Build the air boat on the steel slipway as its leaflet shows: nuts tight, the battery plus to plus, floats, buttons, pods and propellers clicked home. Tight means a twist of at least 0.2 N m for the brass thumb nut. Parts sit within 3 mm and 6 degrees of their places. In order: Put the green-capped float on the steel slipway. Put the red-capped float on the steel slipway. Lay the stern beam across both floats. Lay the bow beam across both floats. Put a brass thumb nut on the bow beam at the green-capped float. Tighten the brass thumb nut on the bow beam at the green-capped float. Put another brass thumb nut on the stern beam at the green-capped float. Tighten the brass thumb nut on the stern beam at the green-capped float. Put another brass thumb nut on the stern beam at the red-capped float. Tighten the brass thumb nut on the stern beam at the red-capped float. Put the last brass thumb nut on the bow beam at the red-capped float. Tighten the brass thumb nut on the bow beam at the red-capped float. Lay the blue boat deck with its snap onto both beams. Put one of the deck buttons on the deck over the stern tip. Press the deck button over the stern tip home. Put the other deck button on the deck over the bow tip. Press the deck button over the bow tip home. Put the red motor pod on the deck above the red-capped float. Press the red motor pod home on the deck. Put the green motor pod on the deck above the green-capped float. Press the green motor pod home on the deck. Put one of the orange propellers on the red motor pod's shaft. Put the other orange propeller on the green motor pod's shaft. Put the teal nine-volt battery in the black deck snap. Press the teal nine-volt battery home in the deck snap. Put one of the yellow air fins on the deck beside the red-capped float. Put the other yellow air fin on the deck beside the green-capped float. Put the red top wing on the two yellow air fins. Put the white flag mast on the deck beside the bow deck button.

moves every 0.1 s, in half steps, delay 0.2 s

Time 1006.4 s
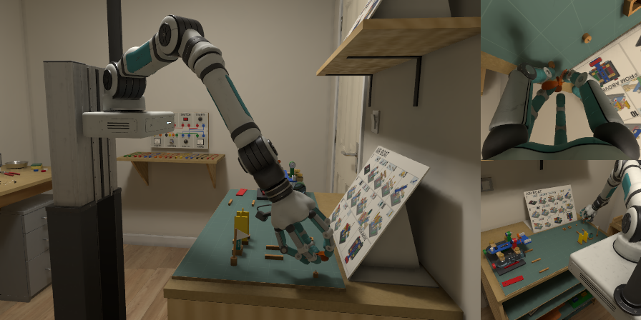C509 R542577433553584493583446485041t500471647i517495650m517523646r483523646l484495649e459452491

R503432607542526499500
R503450621548526503500
R504464627550524505500
R506474629549524507500
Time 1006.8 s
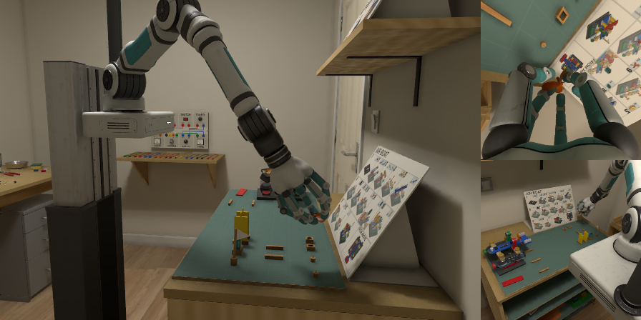C509 R544559450556583504577450460041t500471647i517495650m517523646r483523646l485496649e457436499

R506482629551524512500
R506486631551524514500
R504490631551522516500
R504492631548520519500
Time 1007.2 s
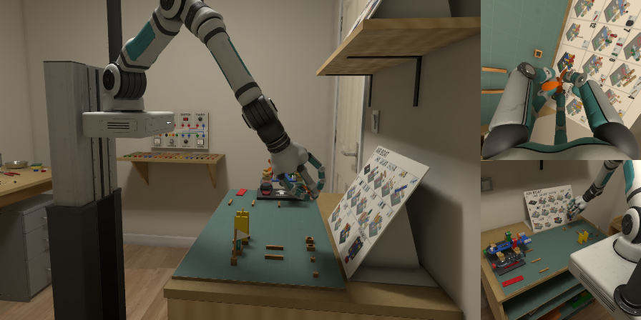C509 R545553478554581524568475431041t500471647i517495650m517523646r483523646l485496649e457428507

R506494631548520521500
R506496631548518525500
R506496629545516527500
R504500629543514529500
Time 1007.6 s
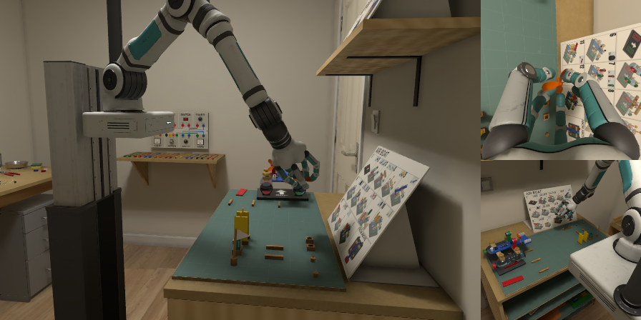C509 R547552508549576544556511418041t500471647i517495650m517523646r483523646l485496649e461426515

R504500629541514531500
R506502629541512533500
R506502629539510534500
R506506629536510536500
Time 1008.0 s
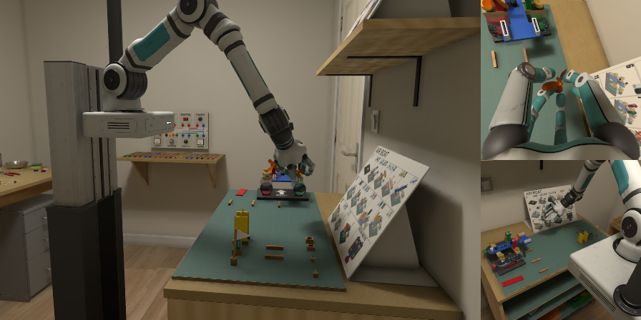C509 R549551537539568562539549422041t500471647i517495650m517523646r483523646l485496649e467428523

R506508627534508536500
R503512617530506535500
R503516601525504531500
R502518573518502522500
